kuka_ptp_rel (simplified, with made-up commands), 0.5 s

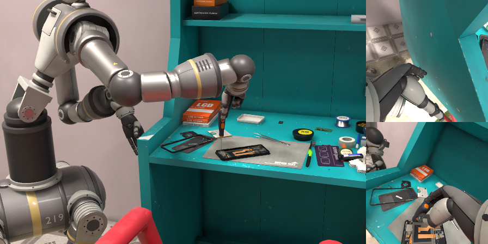R joints 14 76 29 88 116 -91 -57, 526 -483 875, -21 14 -97, 56 83 0, 14, tips 13 24 104, 20 53 106, 6 50 105, -9 37 47, -18 35 43. L joints 33 -1 -69 120 0 -85 132, 356 -233 727, -15 -90 -41, -48 -30 83, 81, tips 13 10 103, 18 -89 104, 3 -89 105, -11 -90 102, -24 -88 86. Torso joints 113. Camera -230 -1834 1407, 39 86 -34, 90 -43 -3

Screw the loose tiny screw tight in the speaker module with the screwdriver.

R: PTP_REL {A1 -0.02, A2 -0.03, A3 0.01, A4 -0.16, A5 -0.02, A6 -0.07, A7 -0.16}
R: GRIP(0.0)
